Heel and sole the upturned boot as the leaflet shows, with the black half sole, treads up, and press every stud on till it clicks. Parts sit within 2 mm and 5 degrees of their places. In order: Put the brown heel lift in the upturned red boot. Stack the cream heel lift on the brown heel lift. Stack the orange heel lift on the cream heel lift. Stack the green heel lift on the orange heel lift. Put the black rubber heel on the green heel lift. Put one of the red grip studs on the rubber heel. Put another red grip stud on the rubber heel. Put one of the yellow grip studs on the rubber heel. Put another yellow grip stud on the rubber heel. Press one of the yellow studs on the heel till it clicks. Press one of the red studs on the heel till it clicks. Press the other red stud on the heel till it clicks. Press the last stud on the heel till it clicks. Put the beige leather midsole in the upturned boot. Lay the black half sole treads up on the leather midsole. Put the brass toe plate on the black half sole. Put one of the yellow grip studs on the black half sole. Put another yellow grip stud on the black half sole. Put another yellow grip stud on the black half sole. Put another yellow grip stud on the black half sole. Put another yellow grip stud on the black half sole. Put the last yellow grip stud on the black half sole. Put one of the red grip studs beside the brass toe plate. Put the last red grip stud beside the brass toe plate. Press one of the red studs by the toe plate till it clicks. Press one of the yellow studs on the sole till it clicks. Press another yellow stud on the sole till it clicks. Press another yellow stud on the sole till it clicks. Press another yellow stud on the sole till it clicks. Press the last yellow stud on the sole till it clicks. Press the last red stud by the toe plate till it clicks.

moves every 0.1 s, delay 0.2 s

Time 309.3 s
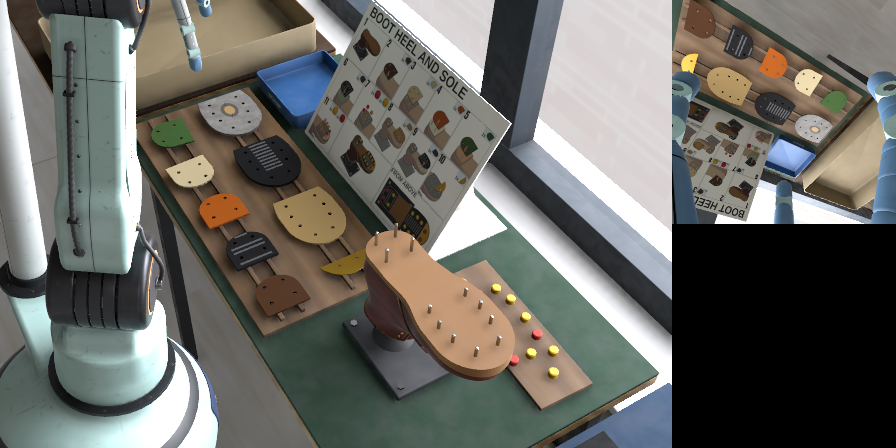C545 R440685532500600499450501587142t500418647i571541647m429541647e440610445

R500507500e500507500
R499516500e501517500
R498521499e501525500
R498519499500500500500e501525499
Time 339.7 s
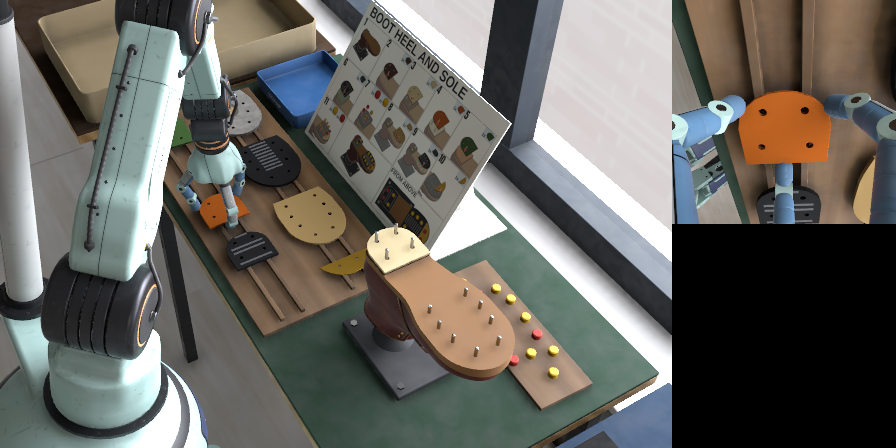C545 R449779534500600500600500495074t500456646i539522646m461523646e448644484

R500490500
R501479499i489494499
R503465495
R507455490
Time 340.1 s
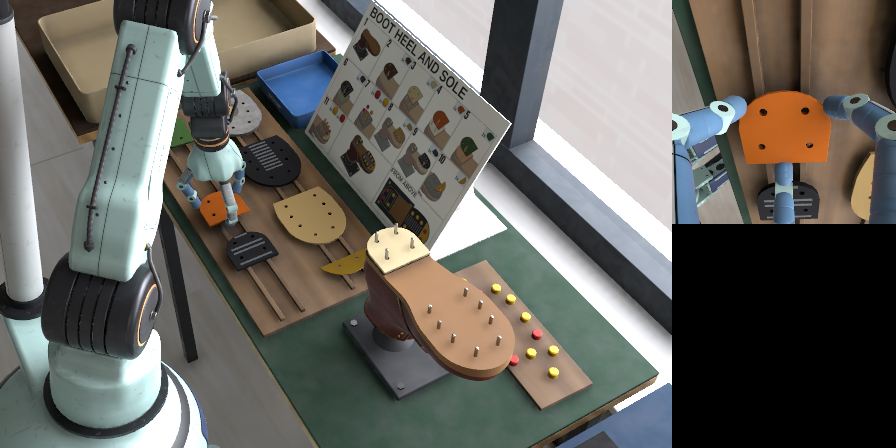C545 R449776534500600501600500495073t500457646i539523646m461522646e447643483

R514450483
R522451476
R529454471
R533459468
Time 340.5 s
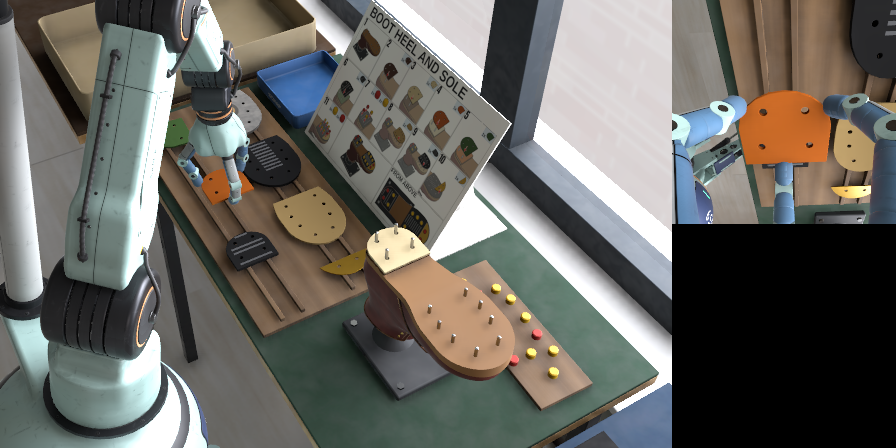C545 R454757528500600501600500495073t500457646i539523646m461522646e447633470

R537463466
R539467464
R541471463
R542474462
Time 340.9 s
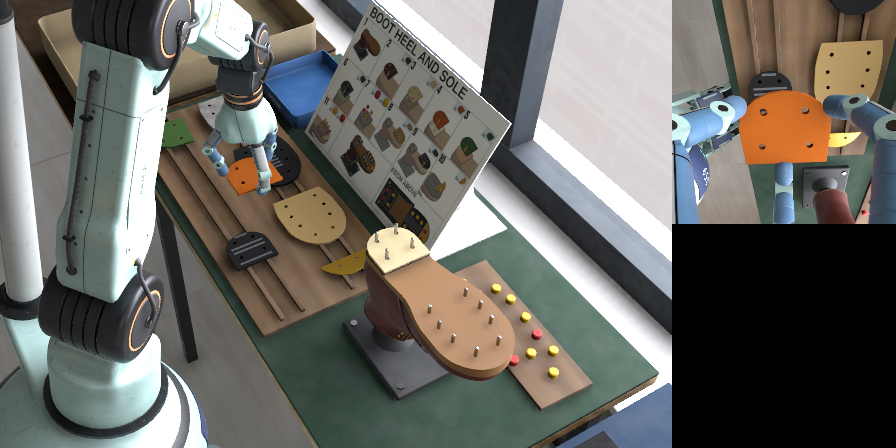C545 R468739514500600501600500495073t500457646i539523646m461522646e447624450

R544477461
R546480461
R546483461
R547485460
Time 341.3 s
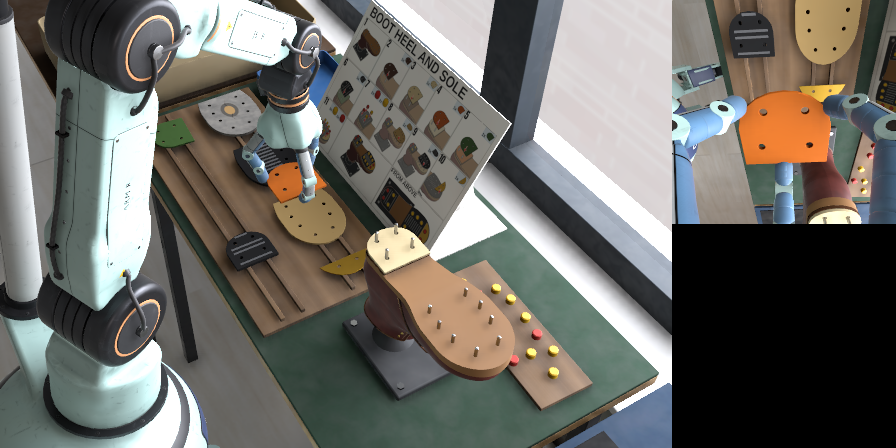C545 R486728498499600502600501495073t500457646i539523646m461522646e445620436

R548488459
R547492460
R545497463
R540502468
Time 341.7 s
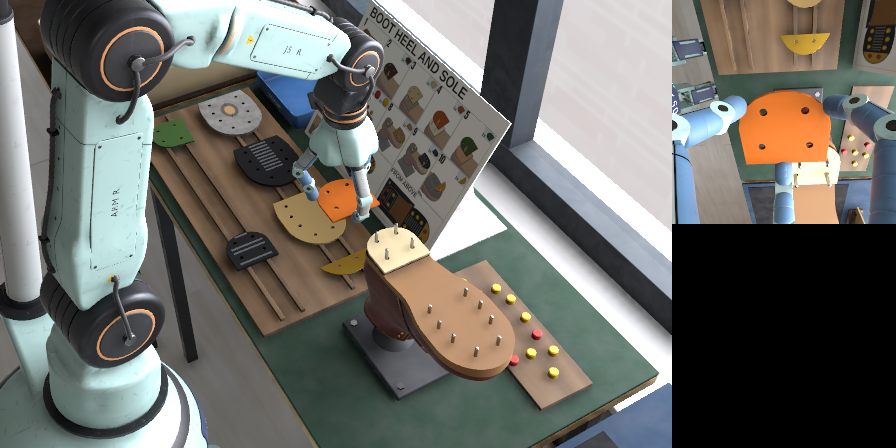C545 R506722480499600502600501495073t500457646i539523646m461522646e444620433

R528508476
R517511485
R508508493
hold
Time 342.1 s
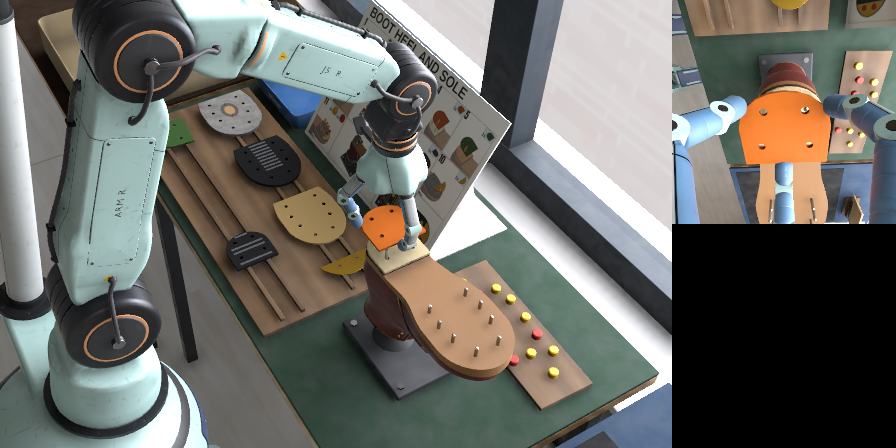C545 R520723468499600501600501495073t500457646i539523646m461522646e450621434

R501500500499500499500
hold
hold
R500502500500499500500
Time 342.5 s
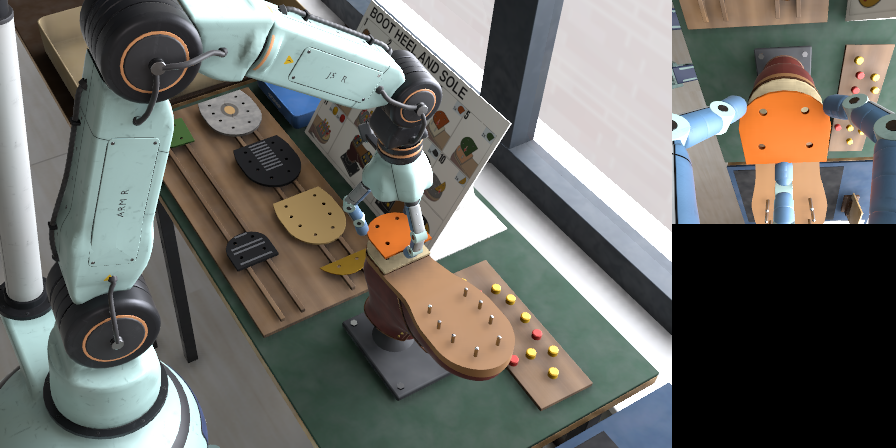C545 R522725467500600500600500495073t500457646i539523646m461522646e451621435

R500503500
R500504500
R500505500
R500506500
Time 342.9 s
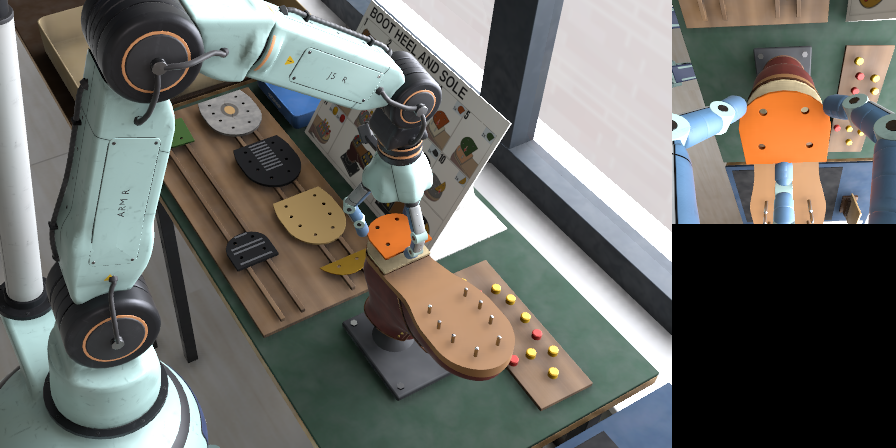C545 R522725467500600500600500496073t500457646i539523646m461522646e452622435

R500506500
R500504500
hold
hold
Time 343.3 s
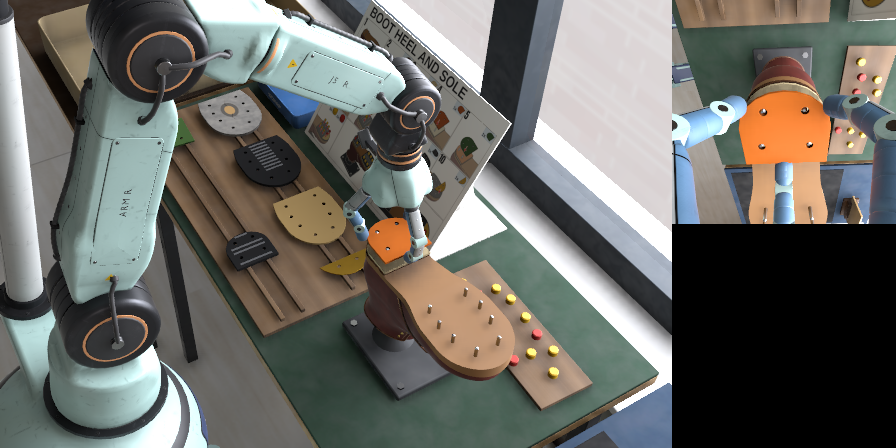C545 R522728467500600500600500496073t500457646i539523646m461522646e453622435

R500503500
R500506500
R500508500
R500507500t500506499i492495498m508495499
R500504500t500502500i497498500m503498500
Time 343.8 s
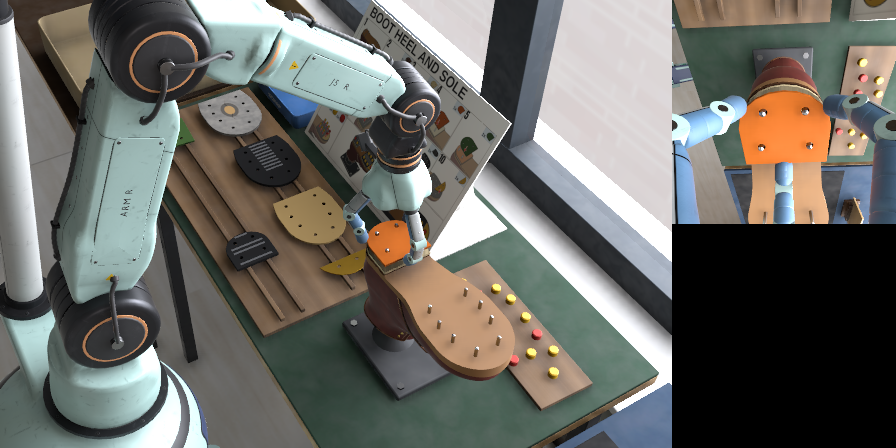C545 R522729467500600500600500496073t500457646i539523646m461522646e454622436

Rt500499501i501501500m499501501
Rt500497500i503502500m497502500
Rt500495500i504503500m496503500
Rt500494500i505502500m496502500
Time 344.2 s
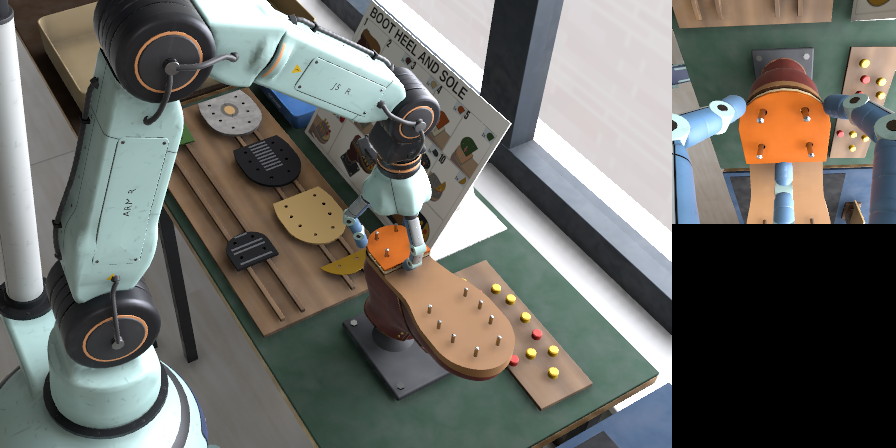C545 R522731467500600500600500496075t500455646i539523647m460523646e454622436

Rt500497500i502501500m498501500
hold
R500499500t500496500i503502500m497502500
R500490500
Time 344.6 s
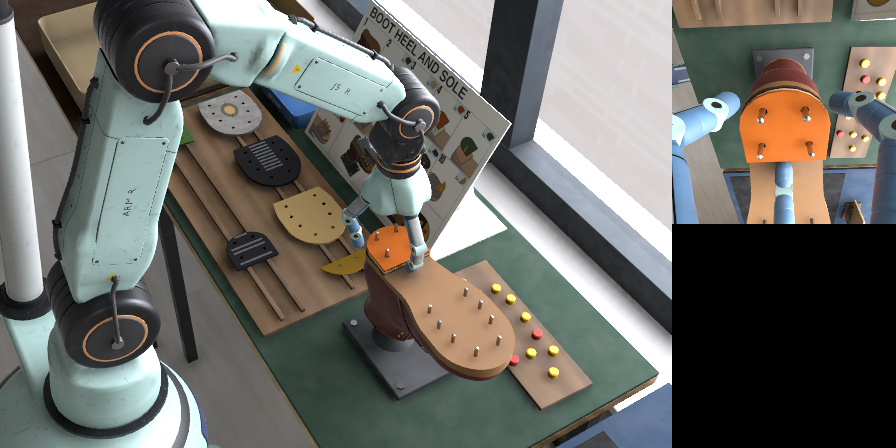C545 R522731467500600500600500496085t500450647i544525647m456525646e454622436

R499480501
R495476505
R489480512500499500500
R478486526500496500500
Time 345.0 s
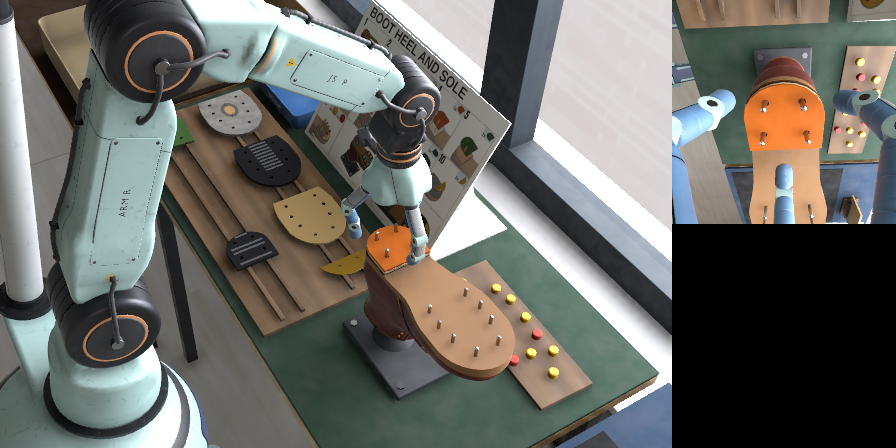C545 R521725468500600500600500496091t500446647i546527647m453527647e452622435

R467492539500493500500
R459498547500490501500
R457504549500488501500
R457508550500486501500
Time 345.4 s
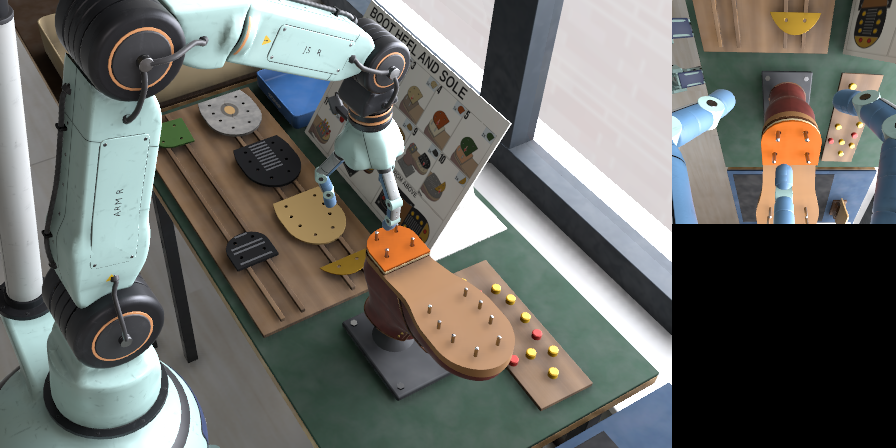C545 R510720481501600500600499504092t500446647i546527647m453527646e447620434

R456511550501485501500
R456513550501485501500
R455514551501484501500
R456515551501485501500
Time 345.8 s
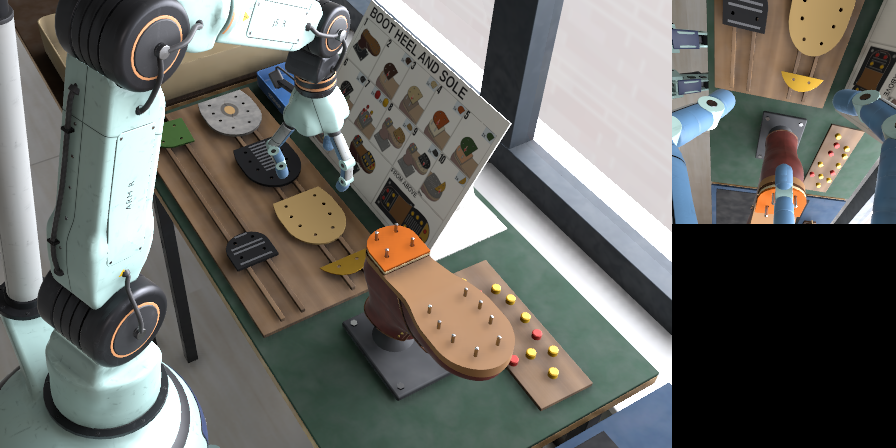C545 R492724502501600499597500524092t500446647i546527647m453527646e447621438

R456516551501485501500
R456517550501485501500
R456518550501485501500
R457520550501485501500
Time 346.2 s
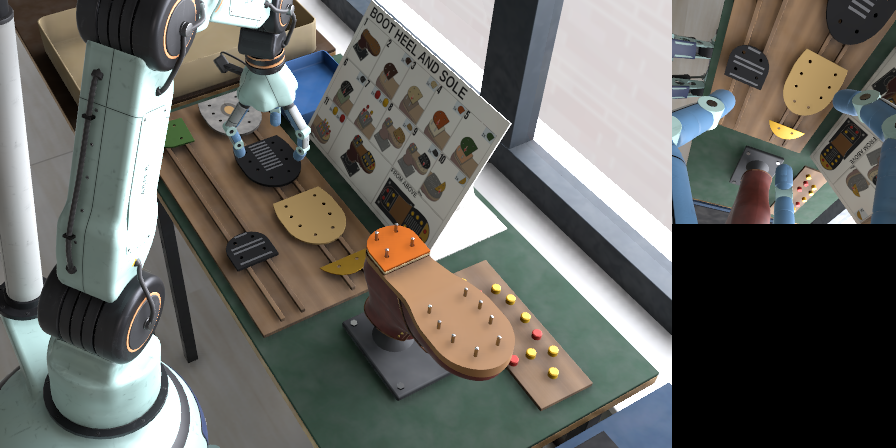C545 R473730524501600499589500546092t500446647i546527647m453527646e448624450

R457521550501485501500
R457521549501484501500
R457522549501484501500
R458524549501485501500
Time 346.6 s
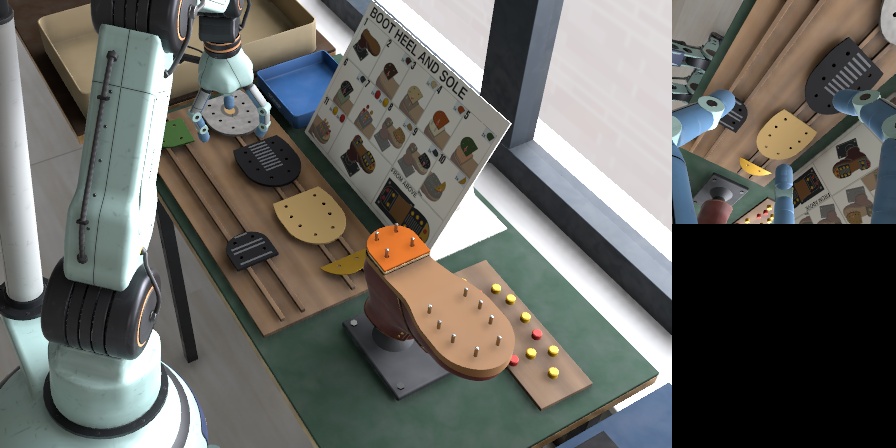C545 R454738545500600499576500564092t500446647i546527647m453527646e446631468

R459526548501485500500
R458529548501485500500
R459531547501486501500
R463533543502489501500
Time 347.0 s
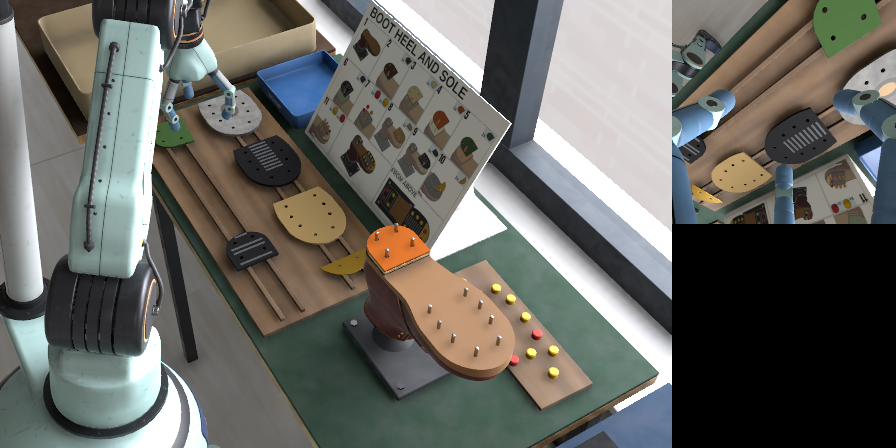C545 R436748566501600499560500580092t500446647i546527647m453527646e439644486

R468534537502492500500
R479531525501495500500
R488526514
R496515506
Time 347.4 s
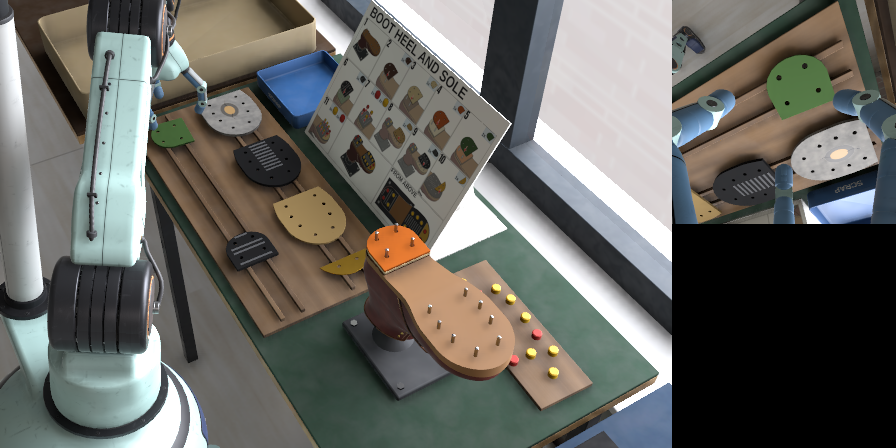C545 R421762583501600499547500588092t500446647i546527647m453527646e430662502

hold
hold
hold
R501513502501497500500
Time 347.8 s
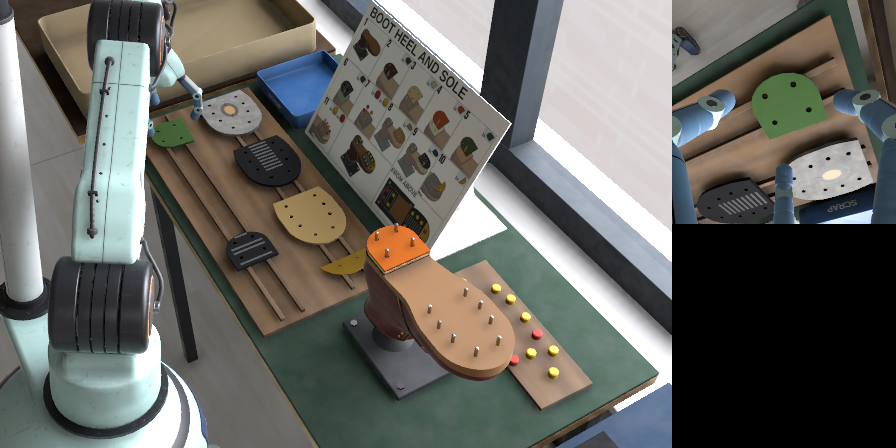C545 R419767585500600500547500588092t500446647i546527647m453527646e428669506

R501526504501494500500
R501529503
R500523501
R500514499
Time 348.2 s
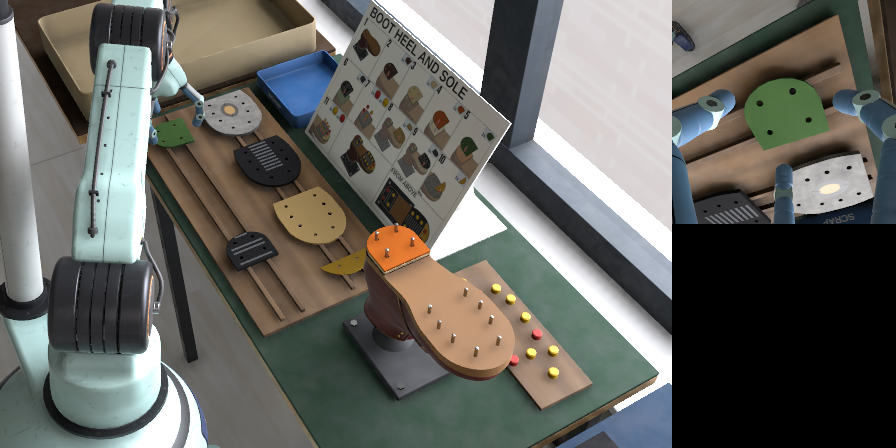C545 R420774586500600500542500591092t500446647i546527647m453527646e428672508

hold
hold
Rt500505500i496497500m504497500
hold
Rt500505500i496497500m504498500
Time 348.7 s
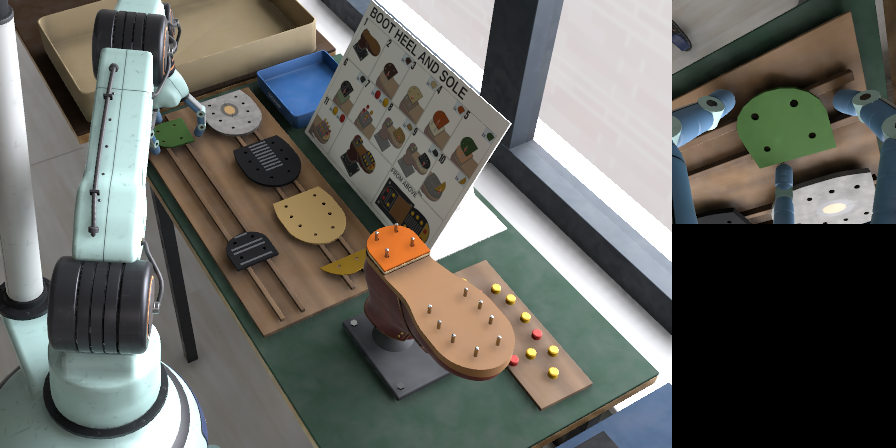C545 R420779586500600501542499591092t500446647i546527647m453527646e428676509

Rt500505500i496498500m505498500
Rt500505500i496498500m505498500
Rt500505500i496498500
Rt500503498i496498498m504497498
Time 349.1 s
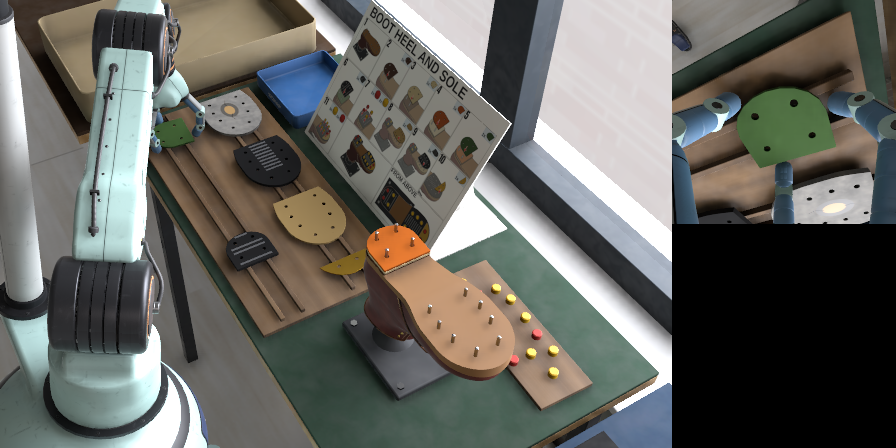C545 R420779586500600501542499591081t500452647i542524647m457525647e428676509

Rt500502500i497498500m503498500
Rt500505499i493496499m507495499
Rt500509499i489494499m512493499
Ri489493498
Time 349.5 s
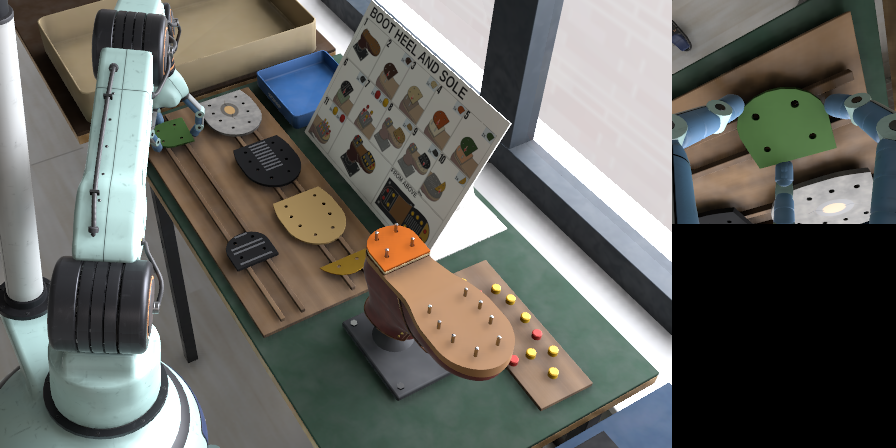C545 R420779586500600501542499591076t500454646i540523646m460523646e428676509

Rt500510499
hold
hold
R501491500t500509499
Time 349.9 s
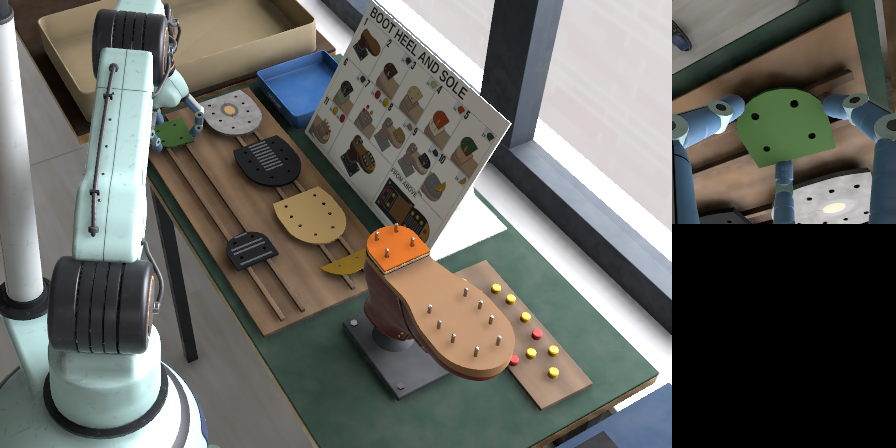C545 R420779586500600501542499591074t500455646i539522646m461523646e428676509

R503481497
R510474488500501500500
R519472478499504501500
R528469468499508501500
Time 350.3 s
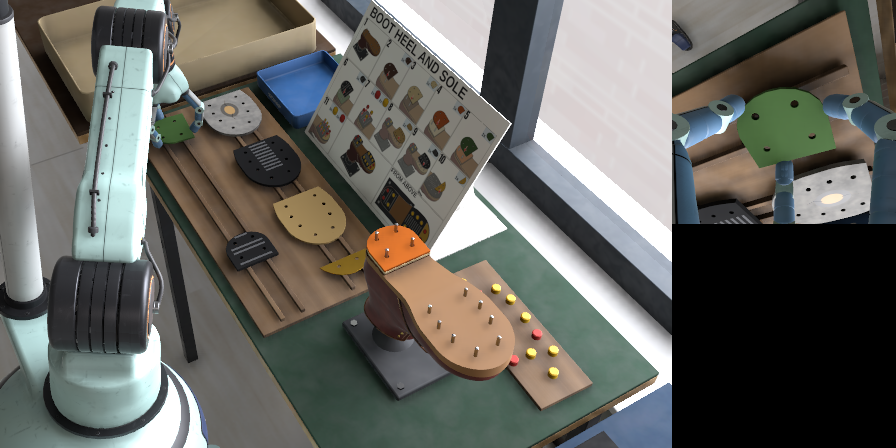C545 R420775586500600501542499591074t500455646i539522646m461523646e429673508

R535468460500513500500
R538469455500516500500
R540471454499518500500
R540473454498519500500
